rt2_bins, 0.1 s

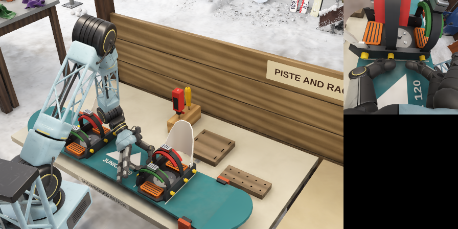R 471 -184 77, -34 -69 -64, -93 34 13, 22, tips 0 -24 158, 30 125 157, 0 21 160, -30 125 157. Base. Camera -652 -810 1239, 75 33 -58, 36 -93 -6

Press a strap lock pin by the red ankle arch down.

0 128 128 129 128 128 128 219 128 128 128 128 128 128 128 128 128 128 128 128 128 128 128
